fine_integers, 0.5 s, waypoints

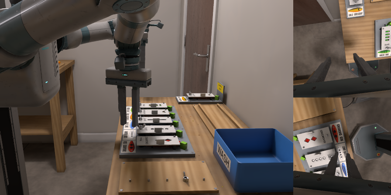R 401 -150 48, 0 -1 -100, -93 37 0, 27. L 449 324 135, 0 0 -100, 2 -100 0, 80. Base. Camera 427 -908 350, 4 96 -28, 100 -4 0
40139,-14987,4840,17598,-26014,92,2739,44893,32403,13516,-31391,-289,74,8033,0,0,0

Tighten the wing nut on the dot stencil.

42594,-12411,4799,19431,-24656,-42,2728,44945,32490,13472,-31396,-287,76,8033,-5,13,-1
